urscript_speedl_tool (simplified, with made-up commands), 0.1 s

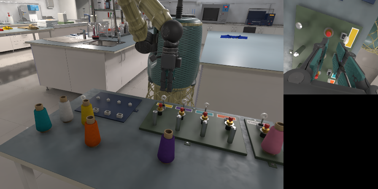R 122 299 723, 1 100 -1, 34 1 94, 22. Camera 455, 1 43 90, 100 -3 0

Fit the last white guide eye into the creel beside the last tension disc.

speedl(in_tool([0.228, -0.052, 0.007, 0.00, 0.00, 0.00]), a=5)
rq_move(206)
